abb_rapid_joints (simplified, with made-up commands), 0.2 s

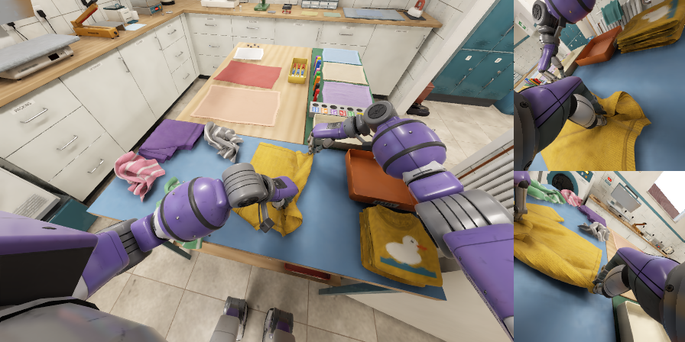R joints 69 22 -41 55 85 -70 -66, 587 -93 43, 4 16 -99, 23 96 16, 0, tips 15 42 125, 22 52 126, 4 46 125, -13 47 121. L joints 35 26 -48 127 23 -77 16, 356 -11 28, 3 -3 -100, -71 71 -5, 0, tips 15 -37 126, 21 -50 126, 4 -51 126, -13 -47 122. Torso joints 497. Base. Camera 121 16 501, 58 13 -80, 21 -98 0
T_ROB_R: MoveAbsJ [69.5,21.8,-41.0,55.1,85.2,-70.5,-66.2], v10, fine, tool0;
T_ROB_R: g_MoveTo 0.0;
T_ROB_R: Set_thumb [14.7,42.1,124.5];
T_ROB_R: Set_index [22.3,51.7,126.1];
T_ROB_R: Set_middle [4.1,46.2,125.4];
T_ROB_R: Set_ring [-13.0,46.8,121.2];
T_ROB_L: MoveAbsJ [34.7,26.5,-48.3,126.8,23.1,-76.8,16.0], v10, fine, tool0;
T_ROB_L: g_MoveTo 0.0;
T_ROB_L: Set_thumb [14.6,-36.5,125.6];
T_ROB_L: Set_index [21.0,-50.1,125.6];
T_ROB_L: Set_middle [3.9,-50.8,125.7];
T_ROB_L: Set_ring [-12.7,-47.2,121.8];
Set_torso [496.6];
Set_base [0.0,0.0,0.0];

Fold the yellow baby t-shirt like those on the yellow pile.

T_ROB_R: MoveAbsJ [72.5,20.9,-41.7,50.1,84.9,-73.2,-69.2], v100, fine, tool0;
T_ROB_R: Set_thumb [16.8,60.7,116.8];
T_ROB_R: Set_index [19.9,39.6,121.2];
T_ROB_R: Set_middle [4.7,41.3,122.9];
T_ROB_R: Set_ring [-12.9,46.6,121.1];
T_ROB_L: MoveAbsJ [35.0,26.6,-48.0,127.4,23.6,-77.5,16.1], v30, fine, tool0;
T_ROB_L: Set_thumb [16.9,-59.1,117.5];
T_ROB_L: Set_index [19.6,-37.6,120.7];
T_ROB_L: Set_middle [4.5,-44.4,122.4];
T_ROB_L: Set_ring [-12.6,-47.4,121.8];
